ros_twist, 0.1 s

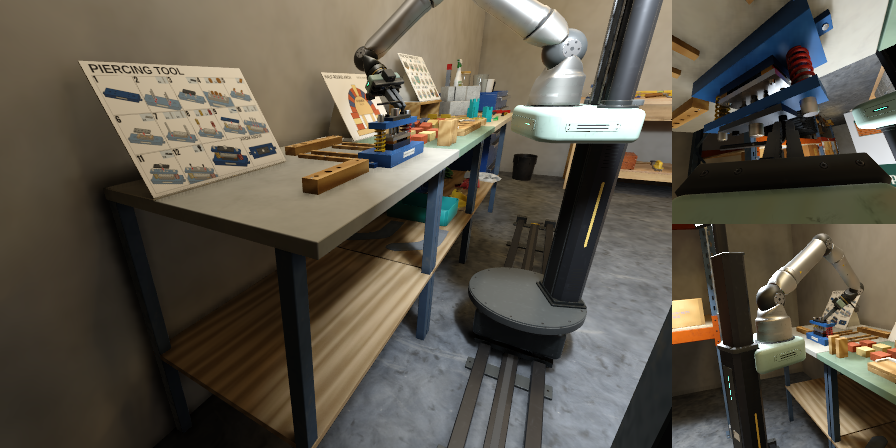R 527 158 969, -53 55 -64, -76 -64 8, 6. Base. Camera 523 1250 1020, 18 -91 -38, -98 -18 -3

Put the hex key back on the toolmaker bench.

twist: {linear: {x: -0.040, y: 0.010, z: 0.067}, angular: {x: -0.17, y: -0.63, z: 0.12}}
gripper: {position: 0.005}
cmd_vel: {linear: {x: 0.000, y: 0.000}, angular: {z: 0.00}}
